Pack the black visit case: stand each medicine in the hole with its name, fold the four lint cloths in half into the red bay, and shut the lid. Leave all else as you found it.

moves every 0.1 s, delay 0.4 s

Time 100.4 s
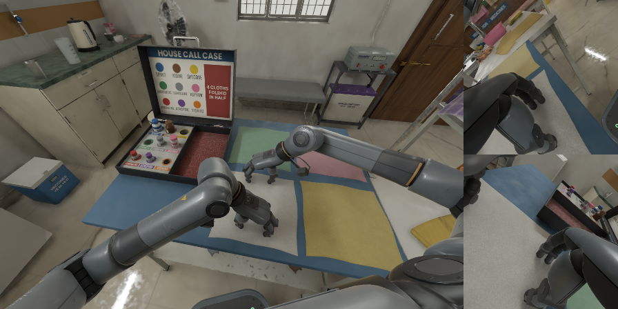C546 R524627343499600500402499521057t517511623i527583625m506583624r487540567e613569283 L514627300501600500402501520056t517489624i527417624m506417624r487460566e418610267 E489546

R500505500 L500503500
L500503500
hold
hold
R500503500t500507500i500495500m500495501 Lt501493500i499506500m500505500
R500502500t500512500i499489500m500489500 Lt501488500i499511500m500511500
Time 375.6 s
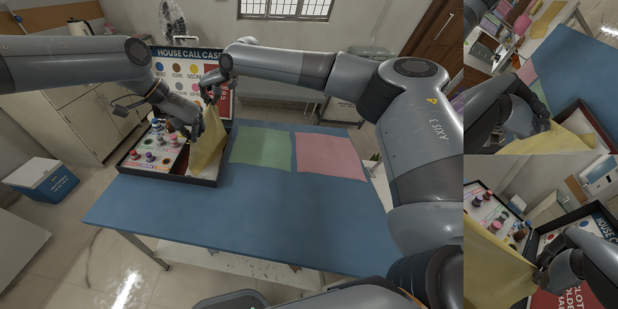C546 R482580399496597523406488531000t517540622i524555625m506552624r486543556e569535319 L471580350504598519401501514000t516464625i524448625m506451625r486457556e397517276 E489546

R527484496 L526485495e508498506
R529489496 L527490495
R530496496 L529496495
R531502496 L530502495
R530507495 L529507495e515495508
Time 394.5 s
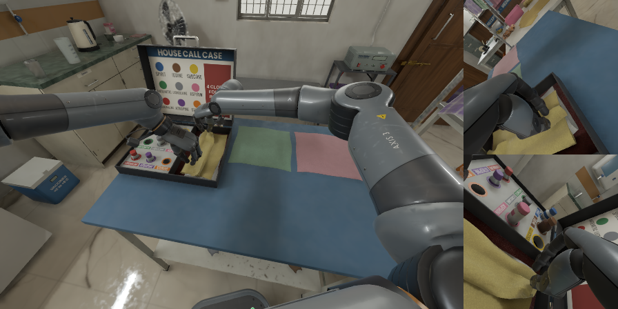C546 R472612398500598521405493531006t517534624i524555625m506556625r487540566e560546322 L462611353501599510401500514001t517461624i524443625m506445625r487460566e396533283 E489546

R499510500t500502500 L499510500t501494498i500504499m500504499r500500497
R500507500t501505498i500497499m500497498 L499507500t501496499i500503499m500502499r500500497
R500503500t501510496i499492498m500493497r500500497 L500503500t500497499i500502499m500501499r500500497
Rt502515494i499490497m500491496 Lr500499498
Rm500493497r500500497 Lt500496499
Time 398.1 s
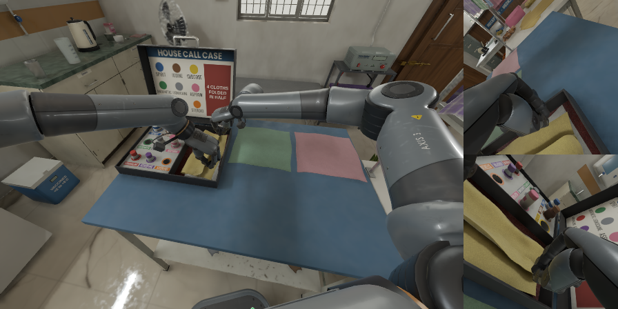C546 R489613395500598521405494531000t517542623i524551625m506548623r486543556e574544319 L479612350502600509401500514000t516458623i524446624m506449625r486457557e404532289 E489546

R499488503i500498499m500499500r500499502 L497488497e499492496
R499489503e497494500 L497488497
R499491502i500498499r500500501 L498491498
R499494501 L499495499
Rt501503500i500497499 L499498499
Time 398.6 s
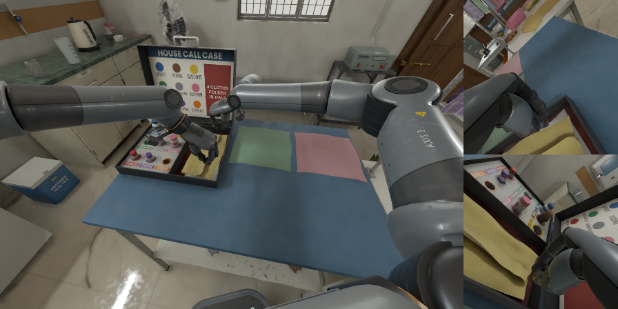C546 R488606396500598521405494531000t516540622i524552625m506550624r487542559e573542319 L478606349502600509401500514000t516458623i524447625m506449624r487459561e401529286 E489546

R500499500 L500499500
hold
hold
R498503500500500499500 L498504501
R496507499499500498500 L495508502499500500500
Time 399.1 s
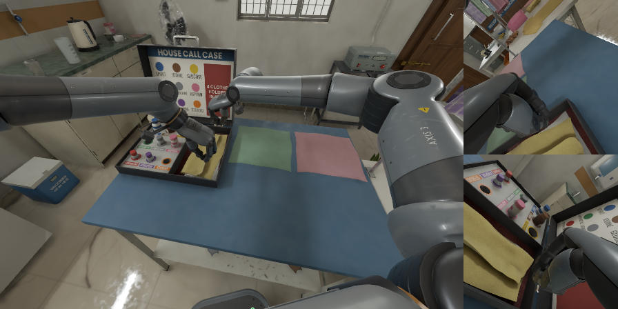C546 R487602397500598521405494531000t516540623i524552624m506550624r487541561e572540319 L477601348502600509401500514000t516458623i524446625m506449624r487459561e401526284 E489546

R494511499499500498500 L492511504
R493513499499500498500 L491512506
R493514499499500497500 L491513506
R493514498498500497500 L491514505
R493513498498500497500 L491514505
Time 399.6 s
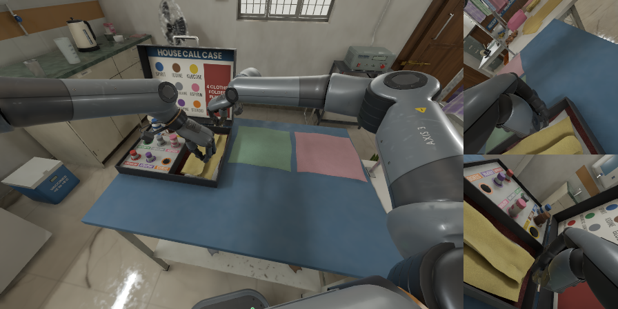C546 R487603397502598520405495531000t517541623i524552625m506550624r487541561e571540319 L476603348502600508401500514000t516458623i524446625m506449624r487459561e400527285 E489546

R492513499499500497500 L491514505499500501500
R493514499499500498500 L491514505e503506504
R494515499499500498500 L493515504e502506503
R496516499t500502499i500498500 L496515503e501508503
R498516500 L498516500e502508504
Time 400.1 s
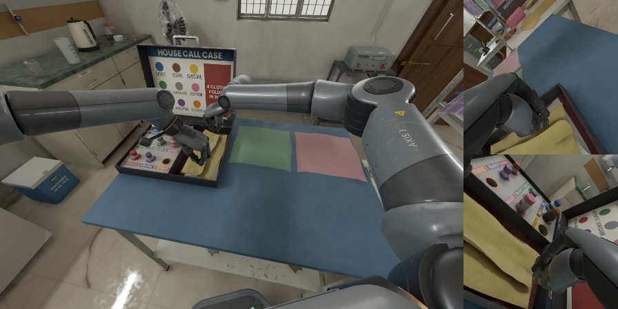C546 R483611396507598517405501531000t517541623i524552625m506550624r487541561e565543321 L471610351502600508401501514000t516458623i524446625m506449624r487459561e400533286 E489546

R499513499i500498499 L499513500i500503499
R500508500i500497499 L500508500
R500504500i500496499m500498500 L500503500
Rt501508497i499493498m500496498 L500501499t501494498i500504499m500503499r500500501
Rt502514495i499490497m500493497r500500499 Lt502487496i499507498m500506497r500500499
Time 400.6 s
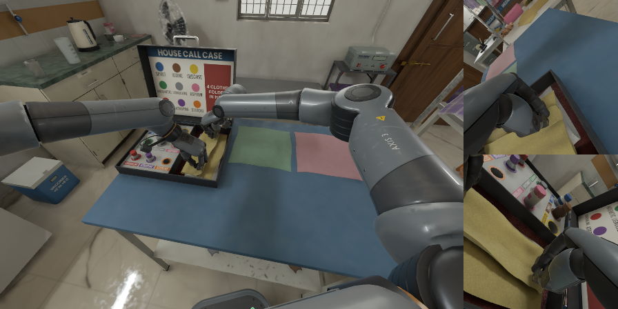C546 R480620396510598516405504531000t517540623i524552625m506550624r487541561e561547322 L468619353501600507401500514000t516458623i524446625m506449624r487459561e401537288 E489546

Rt502515495r500501498 Lt502483494i499508497m500507496r500499498
Rr500501497
Ri499492497 Lr500499497
Rt503515495i499491497m500494497r500500498
R502499500 L502499500
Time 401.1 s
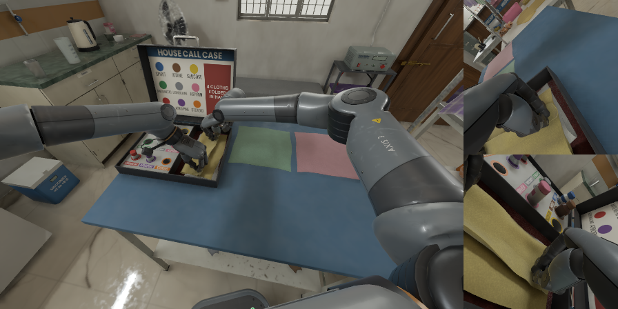C546 R480622396510598516405504531000t516541623i524550625m506548623r487541561e560549322 L468621353501600507401500514000t517457623i524447625m506450624r487459561e401538288 E489546

R503499499 L504500499
R505500499r500501499 L506500499r500500499
R506500499t502515494 L507500498
R506500499e503496500 L508500498
R505500499 L509500499
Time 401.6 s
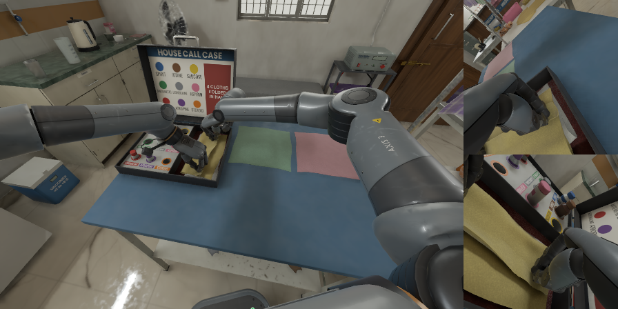C546 R480622396510598516405504531000t516541623i524550625m506547624r487542557e561548322 L468621353501600507401500514000t516455623i524447625m506450624r486458557e401538288 E489546

R505499499 L508499499
R506500499 L508499499
R507500498 L508500498
R506500498 L508500498
R507499499 L508500499e505497503
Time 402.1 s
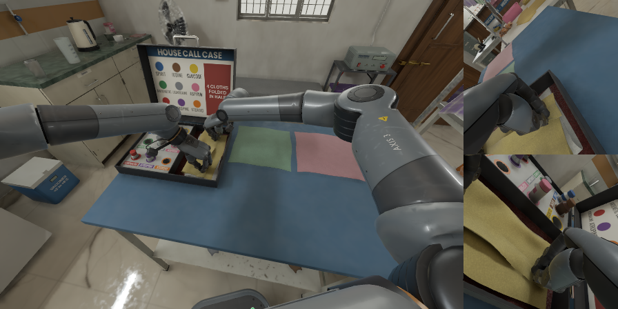C546 R483622395509598516405504531000t516542623i524550625m506547624r486543556e563547322 L472621353501600507401500514000t516455623i524447625m506450624r486458556e402538289 E489546

R507499499 L508499499e505497503
R505500499 L508499499e504498502
R504500499 L507500498e503500502
R504497500 L506498498e503498502
R504495499 L506496499
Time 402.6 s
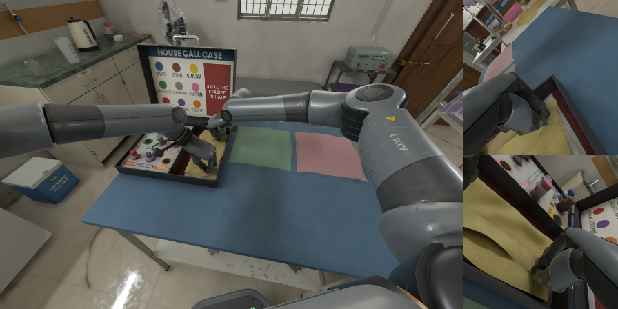C546 R487622395510598516405504531000t516542623i524550625m506547624r486543556e566546321 L476621352501600507401500514000t516455623i524447625m506450624r486458556e405537290 E489546

R502495499 L504495499
R501496500 L502496499
R500498500
Rt502507498i500495498m500500499 Lt501492497i500506498m500503498
Rt501503499i500499499m500502500 Lt501494498i500505498m500502499r500499500
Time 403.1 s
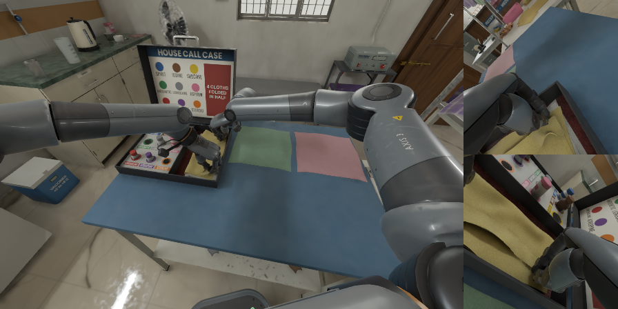C546 R489621394509598516405504531000t516542623i524550625m506547624r486543556e569546321 L480620351501600507401500514000t516455623i524447625m506450624r486458556e406536291 E489546

Rt500500499i500500499m500503500r500499503 Lt500499499i500502499m500499500
Rt500501499m500501500r500498504 Lt500500499i500501499r500501503
Rt500502499r500498504 Lt500499499r500502505
Lt500497499i500502500m500501500
Rm500499500 Li500502500e494513499
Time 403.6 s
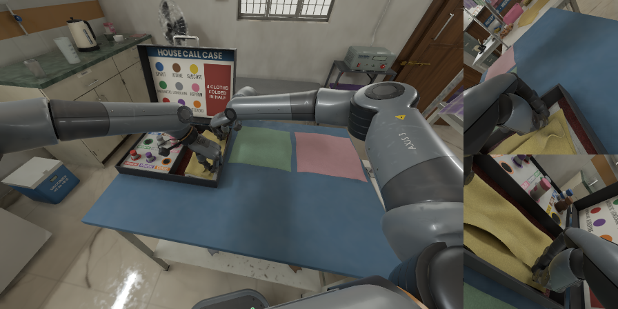C546 R490620394509598516405504531000t516541623i524551625m506549624r486543556e569545320 L481619351501600507401500514000t516456623i524446625m506450624r486457556e406536291 E489546

Le488526497
L500500500e487530495
Le489532495
Le491533494
L501500500e495535495
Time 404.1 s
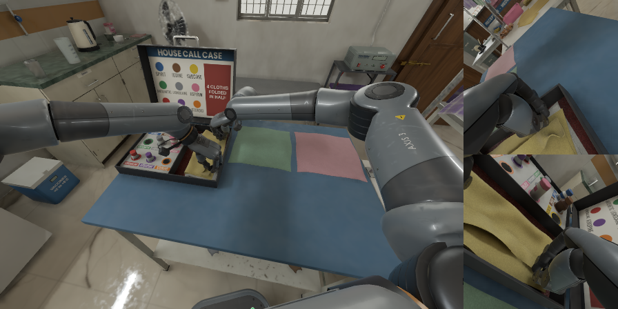C546 R489620394509598516405504531000t516541623i524552625m506550624r487541561e569545320 L481619351501600507401500514000t516457623i524446625m506449624r487459561e405538291 E489546

L501499500500501500500i500503499e497535494
Le500535494
R500497500 L500499500500498499500t500500499i500501500m500499500e500532493
R501490500500500501500 L498496501500494498500t500509501i501492501m500490501r500501502e496519492
R501483500500500502500 L497493501500490497500t500519501i501487501m500483501r500501505
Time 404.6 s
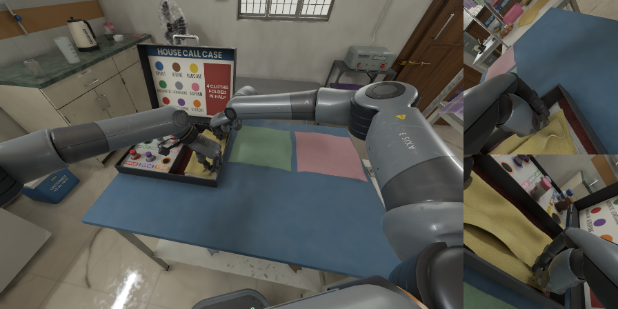C546 R489620394509598516405504531000t516541623i524552625m506550624r487541561e569545320 L481619351501600507401500513000t516457623i524446625m506449624r487459561e400556288 E489546

R501478499500500503500 L495491502500487496500t500521501i502484500m500481500r500501505
R501476499501500503500i500497499 L494490502501485496500i501487500m500487500
R502476500501500503500 L494491502500485496500t500506500i501493499
R507478499500500503500 L495492503500485495500m500498500
R514482498e513489494 L495494503501485495500
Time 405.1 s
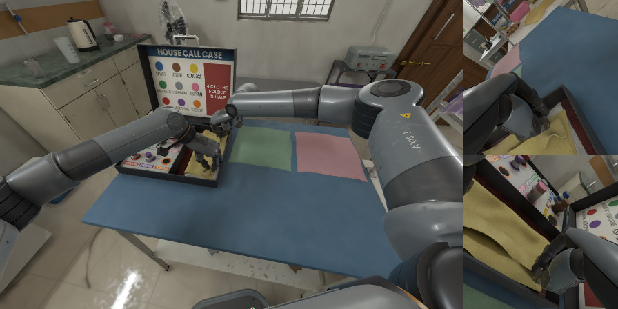C546 R490616394508598516405503531000t516541623i524552625m506550624r487541561e570543320 L480617351503600506400503505009t516465624i525440626m506440625r487460563e398568284 E489546

R519487498 L495496503501485496500
R522490498 L496498502502485497500
R523491497 L497499502502484496500
R523491497 L497500502502484496500
R522491497 L497500501502485496500
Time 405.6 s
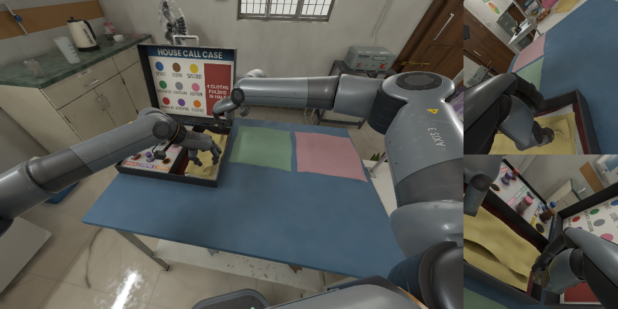C546 R493604394503598517405498531000t516541623i524552625m506550624r487541561e576539317 L477613353510599509403512477035t516479624i526428625m506427625r487460567e391568278 E489546

R523491498 L496500501503485496500
R523493498 L497500502503485496500
R523495497 L497500503502485496500
R524497496e514497490 L497501503502485496500
R525500496e513496490 L497501502503485496500
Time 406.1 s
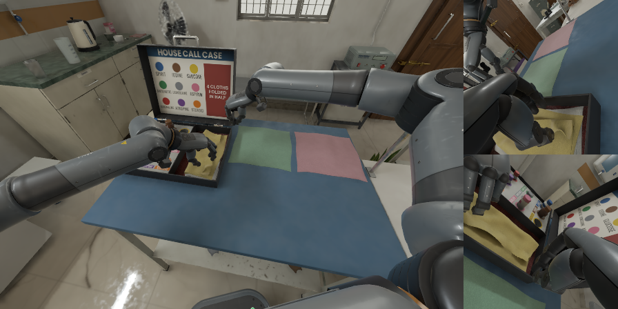C546 R505598392503598517405497531000t516541623i524552625m506550624r487541561e585537312 L475612355513598516416519450035t516479624i526428625m506427625r487460567e386569271 E489546

R524501496 L498501502503485496500
R524501496 L498501502503485496500
R524501497 L498501502502485497500
R524501496 L498501502502484497500
R524501496 L498503502503485496500
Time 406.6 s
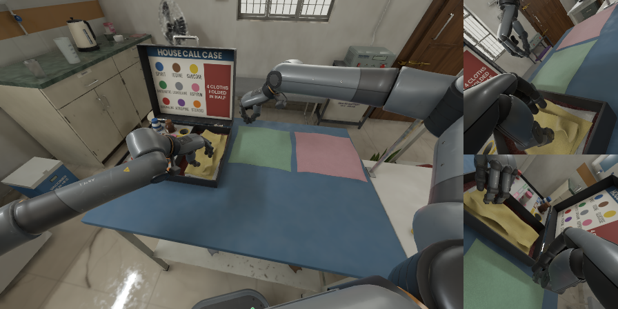C546 R518596390503598517405497531000t516541623i524552625m506550624r487541561e594535307 L473612356515596524435528429035t516479624i526428625m506427625r487460567e385578265 E489546

R524501496 L497505503503487497500
R521501497 L496508503502491498500
R515501498 L498511502
R508500499 L499511500
hold
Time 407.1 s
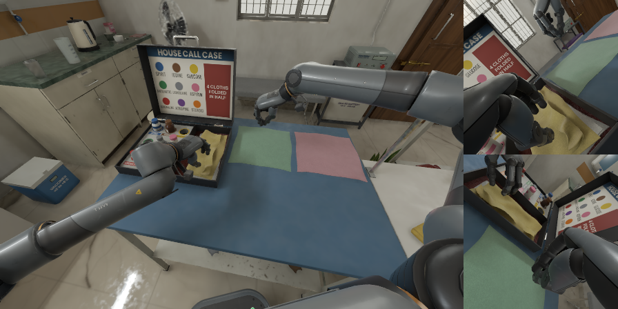C546 R532597388503598517405497530000t516541623i524552625m506550624r487541561e601535300 L471613358514593533461536415035t516479624i526428625m506427625r487460567e389591260 E489546

hold
L500500500
R501500500
L501500500
L503501500
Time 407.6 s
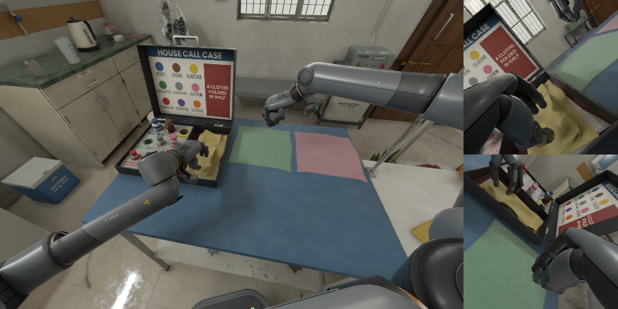C546 R539597387503598517405497530000t516541623i524552625m506550624r487541561e604536297 L470618358513593535468538413035t516479624i526428625m506427625r487460567e392596258 E489546

L505502499
L507501499
L508501499e503500505
L508500499
L508500499
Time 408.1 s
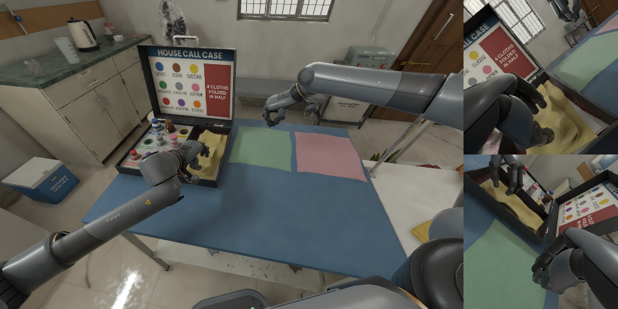C546 R539597387503599517405497530000t516541623i524552625m506550624r487541561e604536297 L471618359513593535468538413035t516479624i526428625m506427625r487460567e392597258 E489546

L508500499
L507500500
L505500500
L503500500
hold
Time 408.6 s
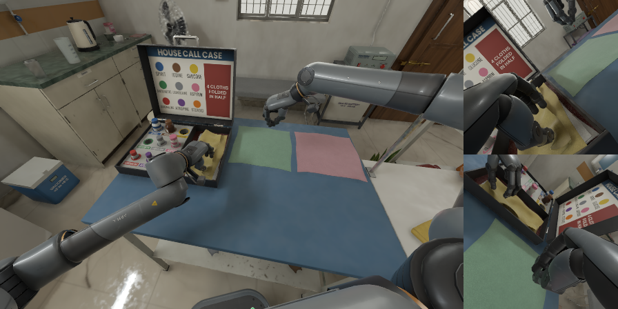C546 R539597387503599517405497530000t516541623i524552625m506550624r487541561e604536297 L476618358513593535468538413035t516479624i526428625m506427625r487460567e394597260 E489546

hold
L502499498
L503499497
L504499497
L505499496
L505499496
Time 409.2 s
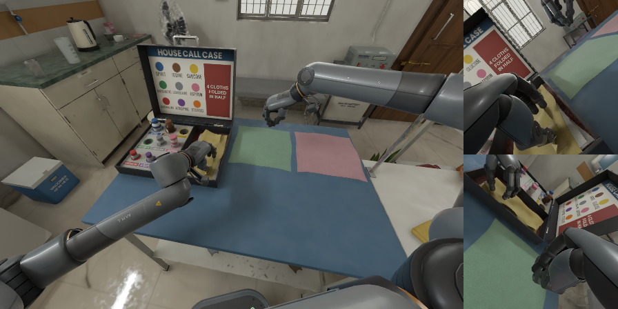C546 R539597387503599517405497530000t516541623i524552625m506550624r487541561e604536297 L478618358513593535468538413035t516479624i526428625m506427625r487460567e396598261 E489546

L505499496
L504499497
L503500498
hold
hold
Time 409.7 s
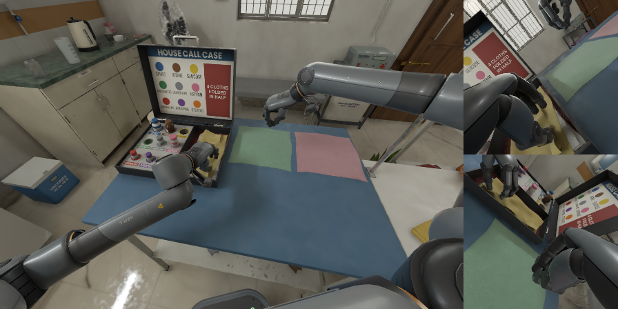C546 R539597387503599517405497530000t516541623i524552625m506550624r487541561e604536297 L480618356513593535468538413035t516479624i526428625m506427625r487460567e397599261 E489546

hold
hold
hold
L499495500
L498491500
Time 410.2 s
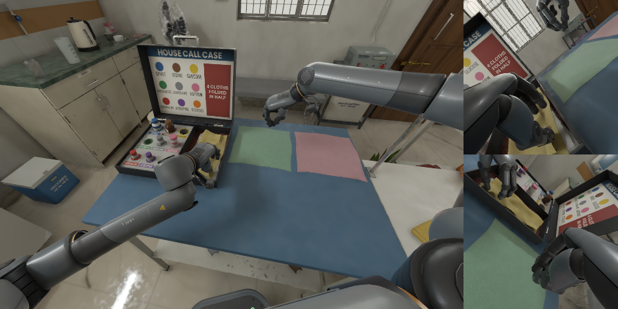C546 R539597387503599517405497530000t516541623i524552625m506550624r487541561e604536297 L481618355513593535468538413035t516479624i526428625m506427625r487460567e398600261 E489546

L496489500
L492489500
L488491500
L486493500
L485494500
L486494500
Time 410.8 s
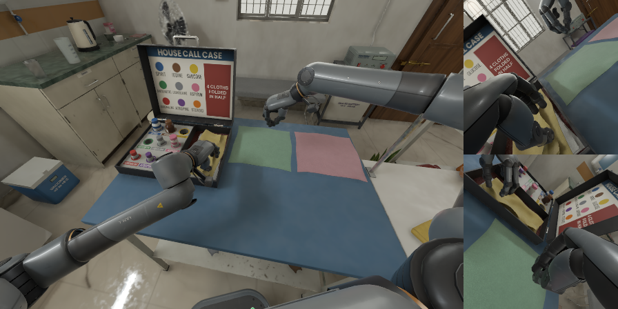C546 R539597387503599517405497530000t516541623i524552625m506550624r487541561e604536297 L480615355513593535468538413035t516479624i526428625m506427625r487460567e397598262 E489546

L489495500
L493497500
L497498500
hold
hold
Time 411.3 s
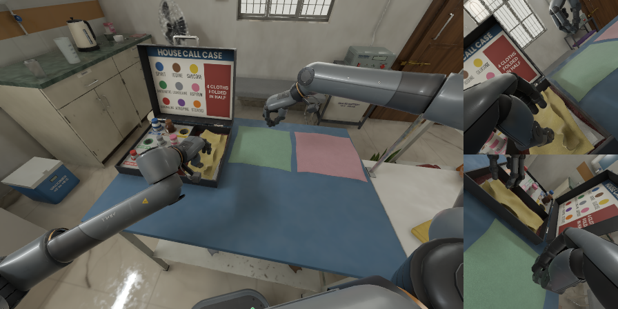C546 R539597387503599517405497530000t516541623i524552625m506550624r487541561e604536297 L473610355513593535468538413035t516479624i526428625m506427625r487460567e392595259 E489546

hold
L500500499499504501500t501496499i500502499m500502499
L500500498498508502500t501492499i500504499m500504499r500500498
L500500497497511503500t500497500i500501500m500501500r500499500
L501501497497514503500t500496499i500502500m500502500r500500499
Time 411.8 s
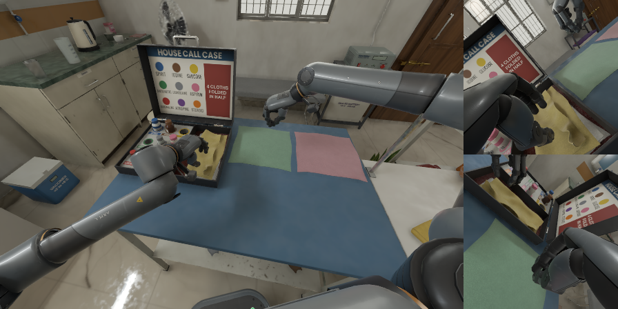C546 R539597387503599517405497530000t516541623i524552625m506550624r487541561e604536297 L471609355513593535468538413035t516479624i526428625m506427625r487460567e390594259 E489546

L501500497496515503500t500503500i500500501m500500501r500500501
L500500496496515504500e489471508
L500500496496515504500
Ri500498499 L500500497496515503500
L500500498497515503500m500500499
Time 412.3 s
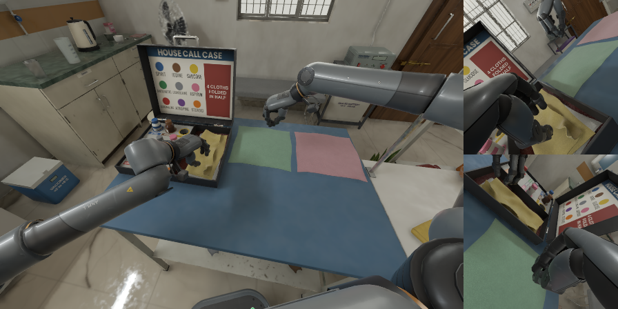C546 R539597387503599517405497530000t516541623i524552625m506550624r487541561e604536297 L472610354515595529450532419026t517473623i526430624m506430624r487460566e387587260 E489546

Ri500498500 L500500498497515503500
L501500498496515503500
L501501497496515504500
L501501497497516504500
Ri500498499 L501501498498516504500
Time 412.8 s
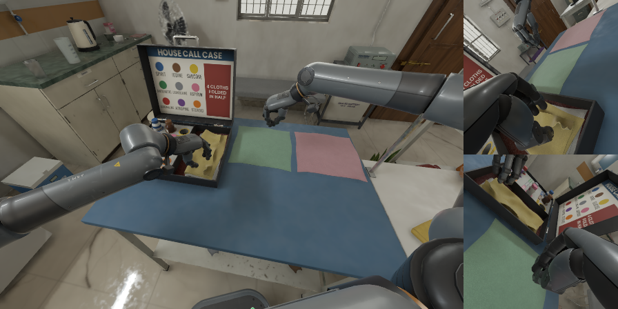C546 R539597387503599517405497530000t516541623i524552624m506550624r487541561e604536297 L472610352514597518427523436030t517476623i526430625m506430625r487460566e383573265 E489546

L502501499499515504500
L502502498499515504500
L501502499499515504500
L502502499500516504500
L502503499500516504500
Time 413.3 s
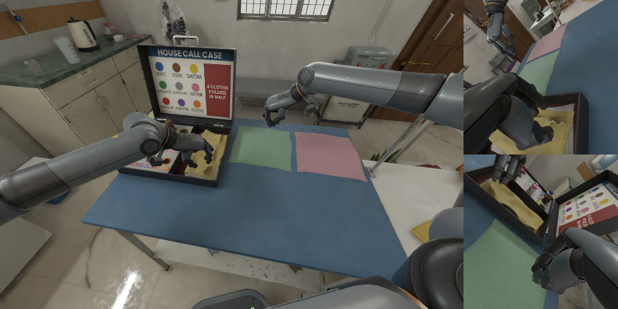C546 R539597387503599517405497530000t516541623i524552625m506550624r487541561e604536297 L472611351511599509410514459030t517476623i526430625m506430624r487460566e385567271 E489546

L502504499500515504500
L501503500500515504500
L501503500499514504500
L501502500499511503500e509496510
L501501500500508502500
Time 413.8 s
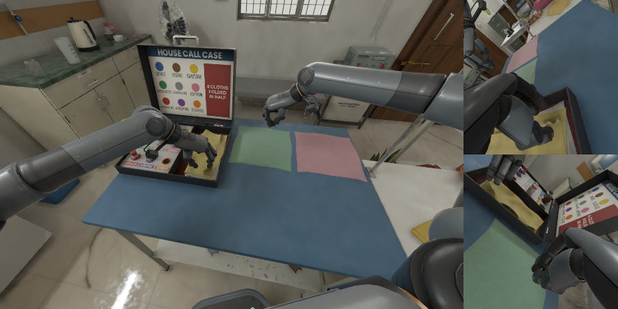C546 R539597387503599517405497530000t516541623i524552625m506550624r487541561e604536297 L473612350505600506401506488030t517476623i526430625m506430624r487460566e390567277 E489546

Rt501503500i500497499
hold
hold
hold
L500502499t500498500i500505499m500502500
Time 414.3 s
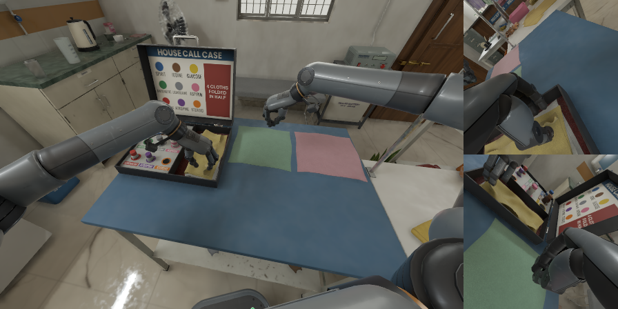C546 R539597387503599517405497530000t516541623i524552625m506550624r487541561e603536297 L474614350501600505400501509030t517476623i526430625m506430624r487460566e395566282 E489546

Rt500502499i500498499 L500505498500500499500t500496500i499506499m500504500
L500507498500500498500m500504500
L500507498500500498500t500496500i500502500m500504500
L501508498500500498500t499500500m500500501
L501508498500500498500t500495499i500503499m500502499r500500499
Ri500497499 L501506498500500498500t500501500i500499500m500501500r500500501
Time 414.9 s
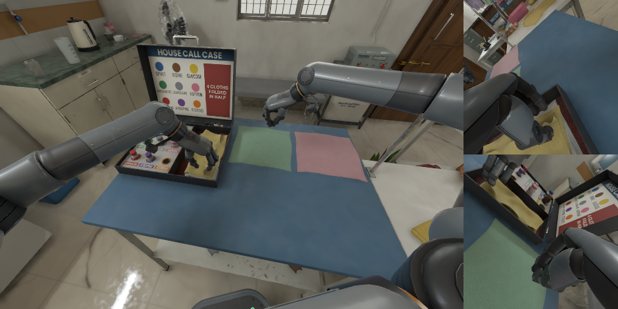C546 R539597387503599517405497530000t517541623i524552625m506550624r487541561e603536297 L474615349502600505400501509025t517475623i525434624m506432624r487460566e395567282 E489546

L500504499t501496499i500502500m500503499r500500499
Lt500501501i500499501m500500501r500500501
Lt500498500m500501500r500500499
Lt500493499i500503499m500503499r500500498
Lt500501500i500499500m500499500r500500501
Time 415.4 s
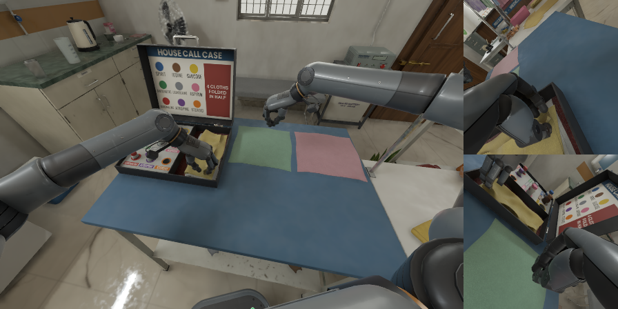C546 R539597387503599517405497530000t516541623i524552625m506550624r487541561e604536297 L474619348505600505400505509017t517470623i525437624m506436624r487460566e394569281 E489546

Lt500500501i500503500m500502501r500500501
Lt500499501i500503501m500503501
Li500505500m500505500
Lt500495500i499506500m500506500
Lt500495500i499506500m500505500
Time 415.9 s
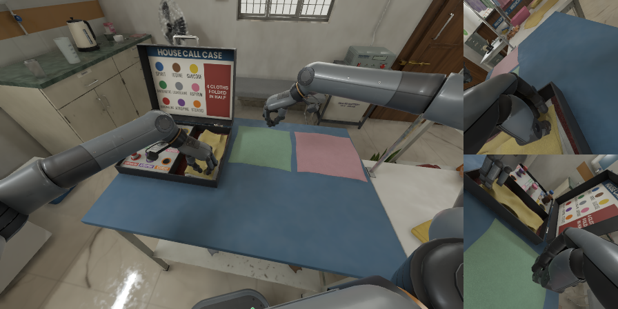C546 R539597387503599517405497530000t516541623i524552625m506550624r487541561e604536297 L474619348506600505401505509012t517466623i525438624m506438624r487460565e394570281 E489546

Li499506500m500505500
Lt500495500i499506500m500506500
Lt500495500i499506499m500506500
Lt500495500m500506500
Lt500493499
